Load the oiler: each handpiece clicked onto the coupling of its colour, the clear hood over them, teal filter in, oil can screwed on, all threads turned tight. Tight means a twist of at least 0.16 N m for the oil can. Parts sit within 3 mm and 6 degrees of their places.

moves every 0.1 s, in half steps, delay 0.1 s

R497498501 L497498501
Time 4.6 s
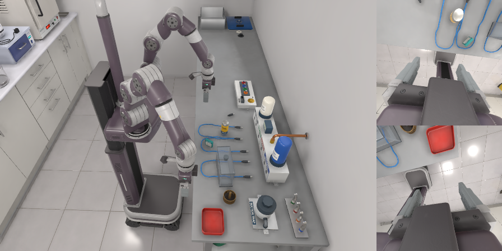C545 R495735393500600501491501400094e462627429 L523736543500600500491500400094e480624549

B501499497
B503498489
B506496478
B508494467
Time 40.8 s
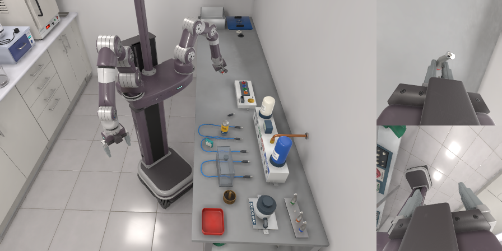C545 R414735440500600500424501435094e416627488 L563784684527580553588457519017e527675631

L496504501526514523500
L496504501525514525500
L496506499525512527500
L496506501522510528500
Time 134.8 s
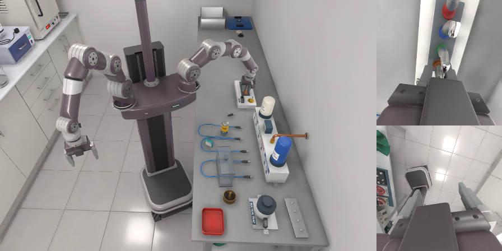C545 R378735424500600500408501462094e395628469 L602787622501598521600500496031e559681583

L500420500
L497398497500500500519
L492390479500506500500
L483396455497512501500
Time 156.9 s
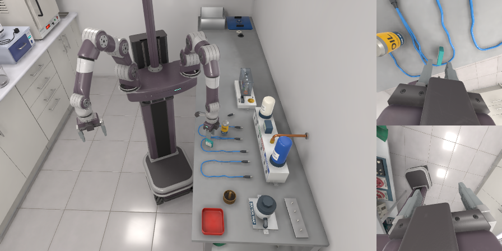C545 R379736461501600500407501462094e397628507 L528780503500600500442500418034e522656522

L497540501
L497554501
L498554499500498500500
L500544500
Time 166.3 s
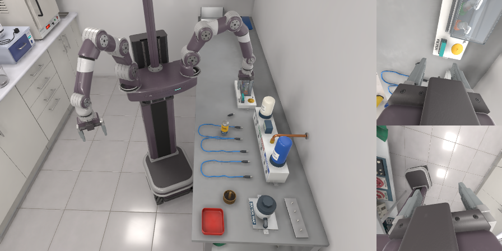C545 R379735461500600500407500462094e397628507 L590761595501600500600499500064e557645591

L445470404499484502500
L444482402499482502500
L442492401499482502500
L443498399500482500500
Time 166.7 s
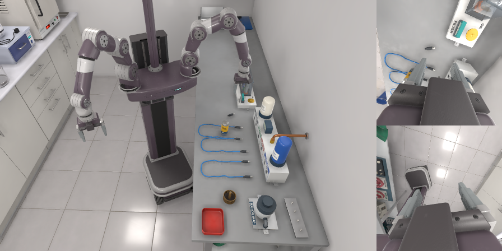C545 R379736461500600500407500462094e397628507 L580756575500600501599499513064e549637579

L443500399499480502500
L444500402497480501500
L442504401497482501500
L442510401497482501500
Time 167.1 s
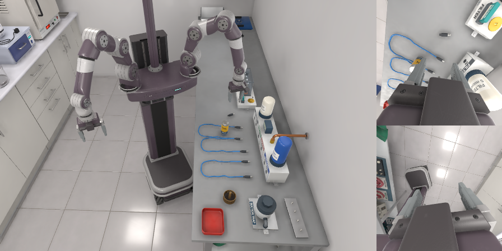C545 R379736461500600500407500462094e397628507 L568756554500600501596499526064e543635566

L443518403497484501500
L446528407497484501500
L456540422497488501500
L468548443498490499500
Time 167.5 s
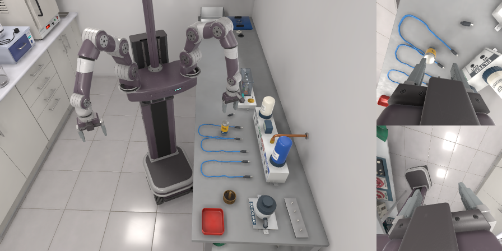C545 R379736461500600500407501462094e397628507 L557762533500600501593500538064e538639548

L482546467498494499500
L490536486497496501500
L495522496
hold
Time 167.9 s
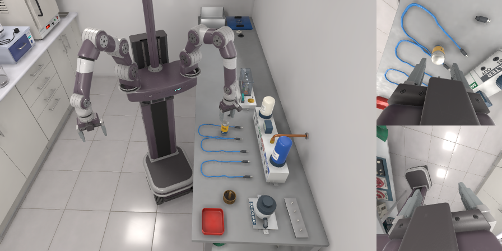C545 R379736461501600500407501462094e397628507 L554769528500600501591500541064e539645542

hold
hold
hold
hold
hold
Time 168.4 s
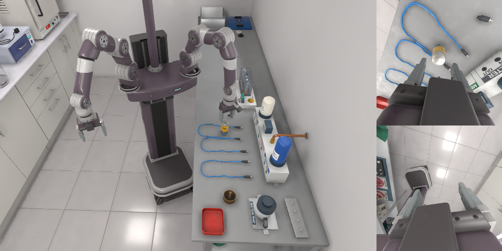C545 R379736461501600500407501462094e397628507 L554770528500600500591500541064e539646542

hold
L501498504
hold
L501500504
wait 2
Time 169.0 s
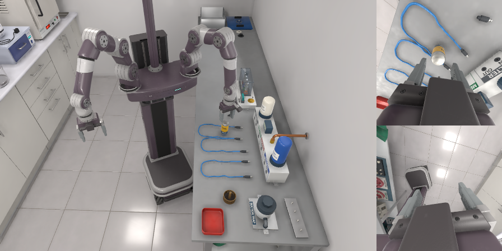C545 R379736461501600500407501462094e397628507 L554770528500600500591500541064e540646542

hold
L497512503
L495528503
L496546501
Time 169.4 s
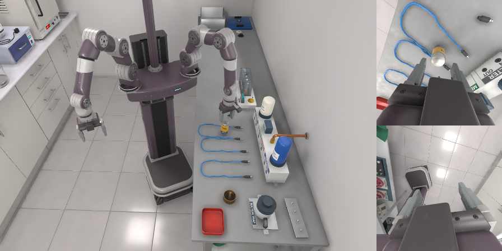C545 R379736461501600500407501462094e397628507 L554772528499600501591500541064e540646542

L499556502
L499554502
L499544502
L499532502
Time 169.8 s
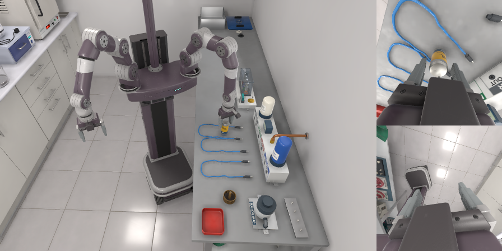C545 R380736461501600500407501462094e397628507 L554783528499600501591500541064e544656538

L499522502
hold
hold
hold
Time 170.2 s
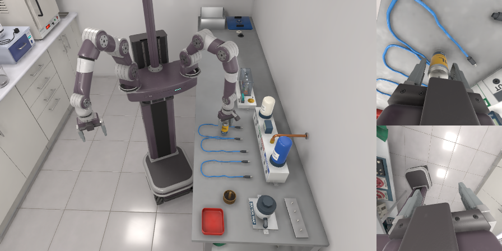C545 R379736461501600500407501462094e397628507 L554787528500600500591500541064e545661537

L499500502498498499460
L499500502498498499460
L501498503500500500460
L501498503500502500490
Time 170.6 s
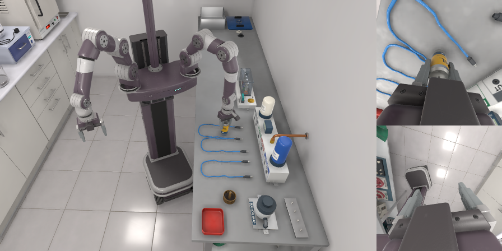C545 R379736461501600500407501462094e397628507 L554787528500600500591500542043e545661537

L499498502500500500490
L499498502500500500490
hold
hold
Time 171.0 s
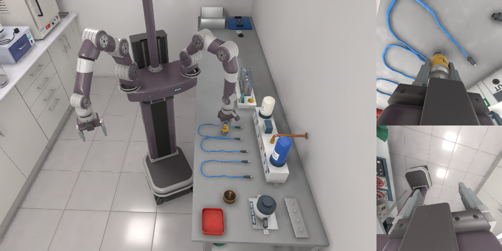C545 R379736461501600500407501462094e397628507 L554787528500600500591500541043e545661537

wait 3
L499476502
L499452502500498500500
L501422504500492500500
L504402508500484500500
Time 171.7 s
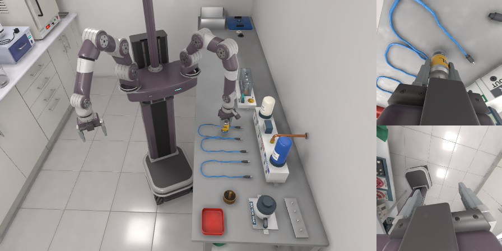C545 R380736461500600500407501462094e397628507 L554782528500600500591500542043e544656538

L510390516500478500500
L517392525502476501500
L528396537502474501500
L537404548502472501500
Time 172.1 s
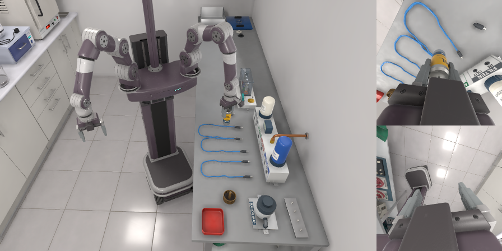C545 R379736461501600500407501462094e397628507 L556758532500600500583500556043e535635551

L548420564500470500500
L557436576500468500500
L565456584502466501500
L568472588502466501500
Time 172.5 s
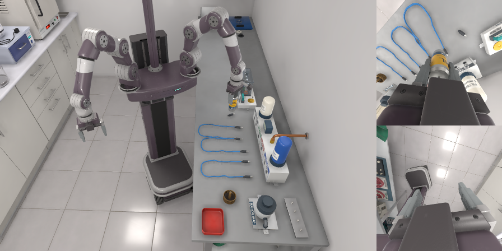C545 R379736461501600500407501462094e397628507 L565744543500600499571501570043e533628562

L571486591503466499500
L573494593503466499500
L573500593503466499500
L571500593503468499500
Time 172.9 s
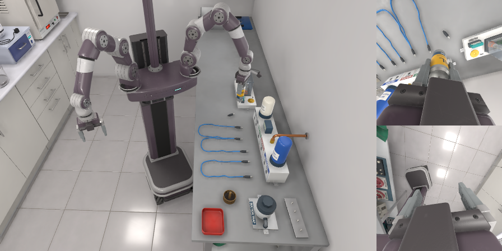C545 R379736461501600500407501462094e397628507 L581741564499600499550501587043e540629574

L573500593503468499500
L571502593501470498500
L571508593501472498500
L569516592503472499500
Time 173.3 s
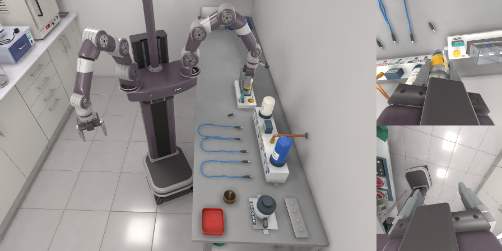C545 R380735461501600500407501462094e397628507 L595741583500600499529501596043e549634583

L566534587503474499500
L559552576501478498500
L538578550501486498500
L516596522501492498500
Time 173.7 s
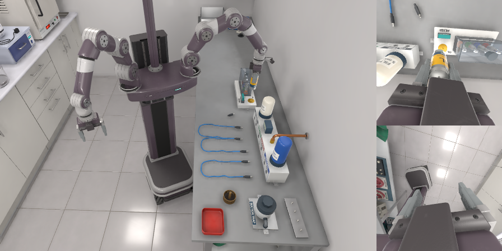C545 R380735461501600500407501462094e397628507 L607748598499600500514501599043e557642590

L501596504
L498580499
L497558501
L497538501
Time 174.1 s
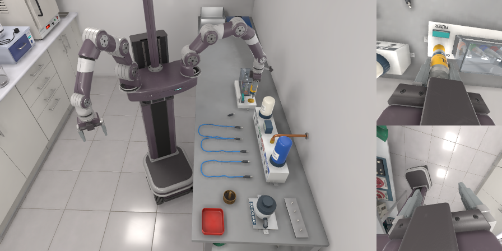C545 R380735461501600500407501462094e397628507 L609767601499600500511500599043e565655593

L497518501
hold
hold
hold
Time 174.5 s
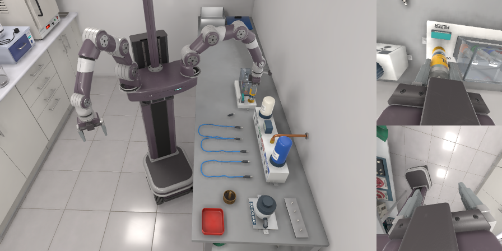C545 R380735461500600500407501462094e397628507 L609772601500600500511500599043e567659593

hold
hold
L498496499
hold
hold
hold
L498498499
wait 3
L498498499
L496500499
L496504499
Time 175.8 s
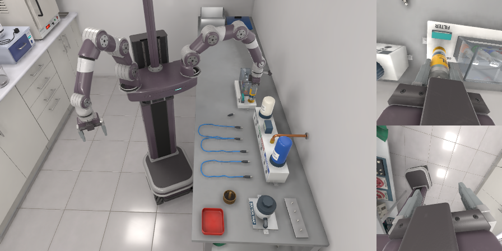C545 R380735461500600500407501462094e397628507 L609772600500600500511500599043e567659593

L498508499
L498510499
L497510501
L497508501
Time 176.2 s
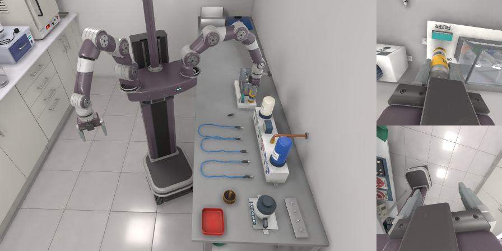C545 R380735461500600500407501462094e397628507 L609774600500600500511500599043e568661593

L497510501
L498508499
L498508499
L498512499
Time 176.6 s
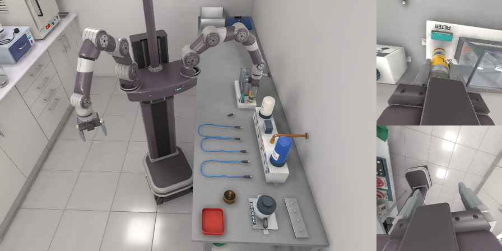C545 R380735461501600500407501462094e397628507 L609776600500600500511500599043e568662593

L500498500
L498498499
hold
hold
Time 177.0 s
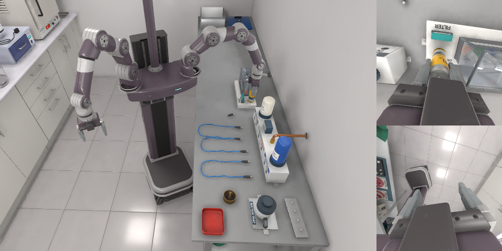C545 R380735461500600500407501462094e397628507 L609776600500600500511500599043e568662593

hold
hold
hold
L498500499500528500500
L498500499500572500500
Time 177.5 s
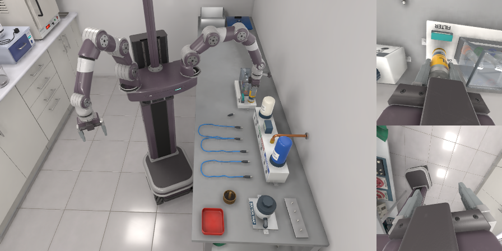C545 R380735461500600500407501462094e397628507 L609776600500600500511500599043e568662593

L496502499500602500500
L496502499500612500500
L496502499500612500500
L496502499500614500500
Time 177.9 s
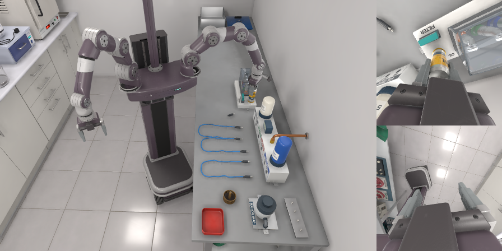C545 R380735461500600500407501462094e397628507 L609776600500600500568500574043e568662593

L496502499500614500500
L496502499500614500500
L494502498499612502500
L494502498499612502500
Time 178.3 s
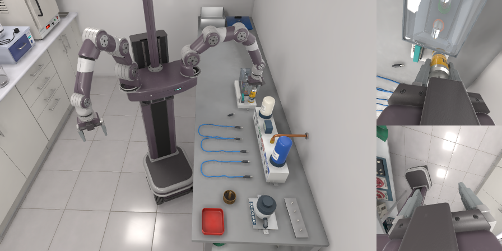C545 R380735461500600500407501462094e397628507 L609776601500600500600500501043e568662593

L494502498499614502500
L494502498499614502500
L492502498499612502500
L492502498499612502500
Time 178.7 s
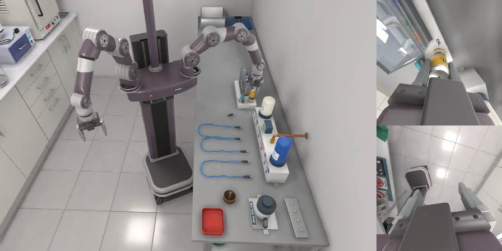C545 R380735461500600500407501462094e397628507 L609776600501600500569500428043e568662593

L492502499499614502500
L492502499499614502500
L492502499499612502500
L492502499499612502500
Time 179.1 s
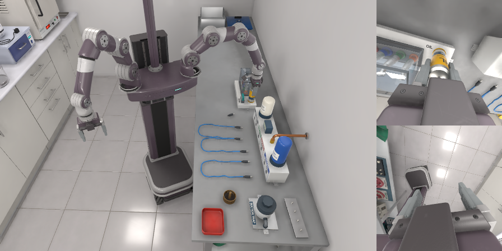C545 R380735461500600500407501462094e397628507 L609776600501600500495500400043e568662593

L492502499501614503500
L493504502501614503500
L493502502501612503500
L493502502502612501500
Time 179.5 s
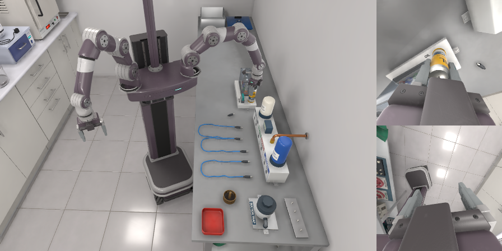C545 R380735461500600500407501462094e397628507 L609776600501600500423500436043e568662593

L493502502502614501500
L493502502502614501500
L495502503502612501500
L495502503502612501500
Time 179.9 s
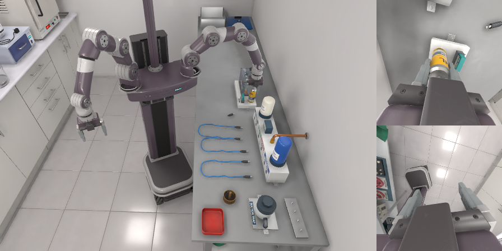C545 R380735461500600500407501462094e397628507 L609776600500600500402500521043e568663593

L495502503500614500500
L495502503500612500500
L496502501500584500500
L497502501500542500500
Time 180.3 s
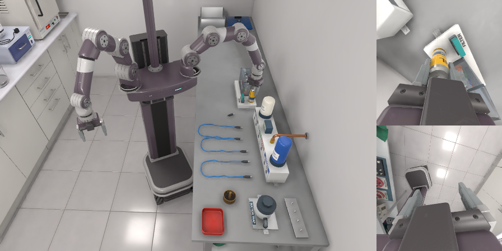C545 R380735461500600500407501462094e397628507 L609776600500600500447500585043e568663593

hold
hold
L500498500500500500500
hold
hold
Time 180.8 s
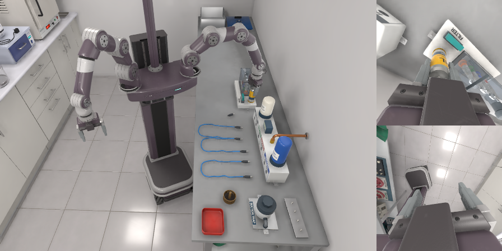C545 R380735461501600500407501462094e397628507 L609776600500600500456500590043e568663593

hold
hold
L497502501500452500511
L497504501500406500500
L497504501502386501500
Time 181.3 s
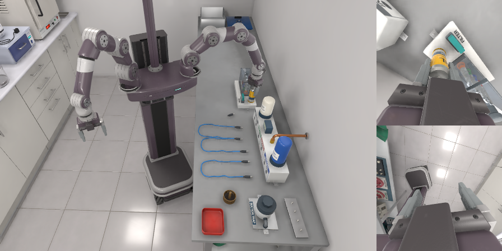C545 R379735461501600500407501462094e397628507 L609777600500600500430500572054e568663593

L497500501502386501500
L497498501500388500500
L497498501500388500500
L498498499500386500500
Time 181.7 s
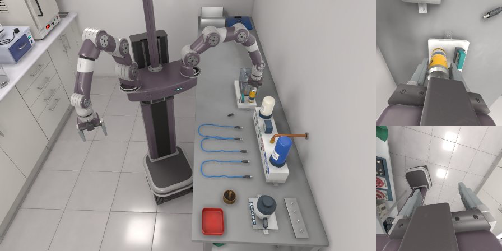C545 R380735461500600500407501462094e397628507 L609777600500600500400500508054e568663593

L498498499500386500500
L498498499502386501500
L497498501502386501500
L500498500500388500500
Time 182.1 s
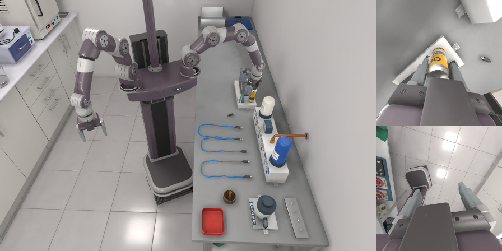C545 R380735461500600500407501462094e397628507 L608777600500600500434500425054e568663593

L500498500501388498500
L497498501500386500500
L497498501500386500500
L497498501500388500500
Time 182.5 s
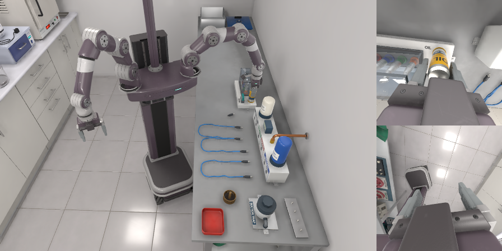C545 R380735461500600500407501462094e397628507 L608777600500600500509500400054e568663593

L498498499500388500500
L498498499500386500500
L500498500500386500500
L498498499500386500500
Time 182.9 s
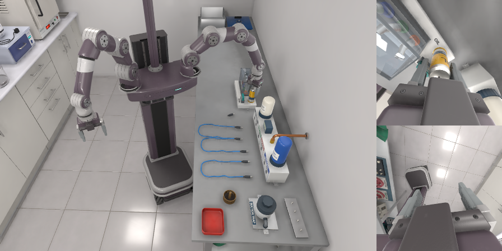C545 R380735461500600500407501462094e397628507 L608777600500600500572500431054e568663593

L497498501501386498500
L497498501501388498500
L498498499500388500500
L498498499500388500500
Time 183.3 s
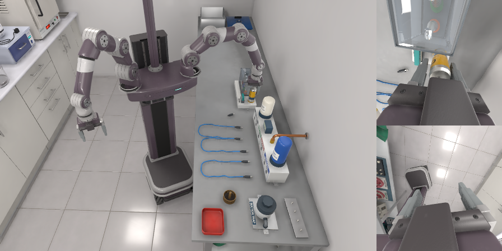C545 R380735461500600500407501462094e397628507 L608777600500600500600500505054e568663593

L500498500500386500500
L499498502500386500500
L497500501500386500500
L497500501502388501500
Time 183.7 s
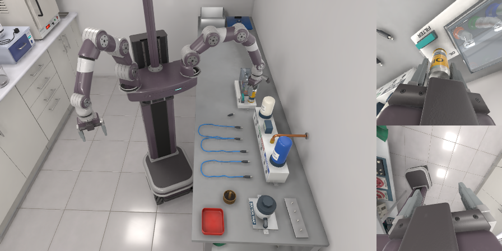C545 R380735461500600500407501462094e397628507 L609777600500600500564500577054e568663593

L498498499502402501460
L500498500500478500460
L498498499500560500460
L498498499500604500490
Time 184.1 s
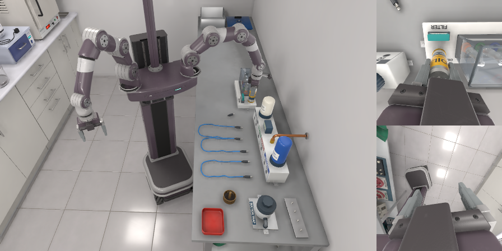C545 R380735461500600500407501462094e397628507 L609777600500600500530500595043e568663593

L498498499498614499490
L496498499498614499490
L496498499498614499500
L497498497498614499500
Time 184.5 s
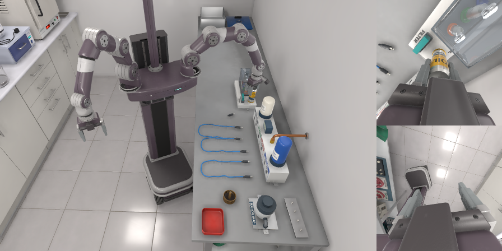C545 R380735461500600500407500462094e397628507 L609777601500600501594500535043e568663593

L497498497497614501500
L495498496497612501500
L495498496499612502500
L494498498499612502500
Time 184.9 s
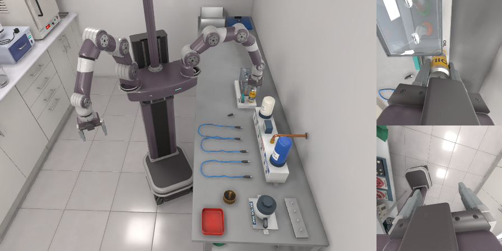C545 R380735461500600500407500462094e397628507 L609777601501600501590500456043e568663593

L492498498499614502500
L492498498499614502500
L492498498499612502500
L492498498499612502500
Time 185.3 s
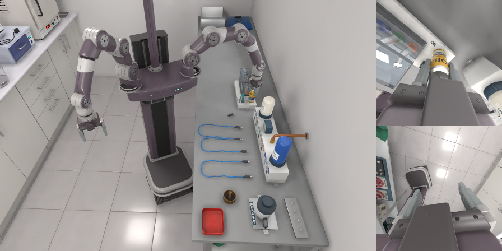C545 R380735461500600500407500462094e397628507 L609777600501600500538500408043e568663593

L492498499499614502500
L492498499501614503500
L492498499501612503500
L491498501501612503500
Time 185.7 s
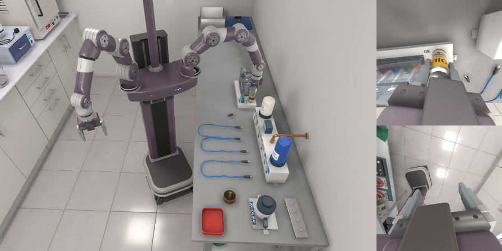C545 R380735461500600500407500462094e397628507 L609777600501600500450500414043e568663593

L491498501501612503500
L493498502501612503500
L493498502502608501500
L493498502502584501500
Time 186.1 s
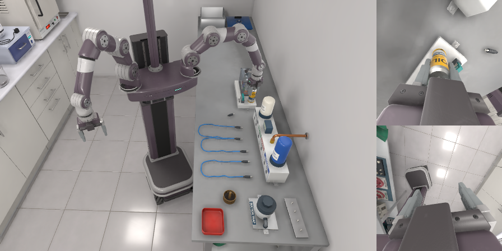C545 R380735461500600500407501462094e397628507 L609777600500600499403500476043e568663593

L495498503502556501500
L495498503502540501500
L495498503502536501500
L495498503502536501500
